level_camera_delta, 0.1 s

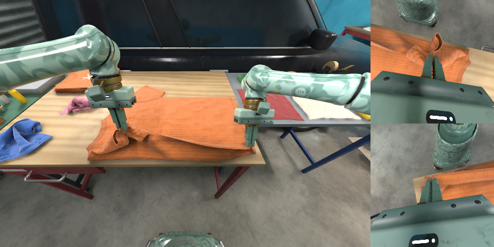R 228 373 236, 0 81 -58, -100 1 0, 3. L -202 302 254, 1 95 -30, -100 0 0, 4. Base. Head 0 49. Camera 1250, 0 75 66, 100 0 0

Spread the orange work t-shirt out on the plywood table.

R500506507499500500497 L499515519497500500502 B500500500 E500499
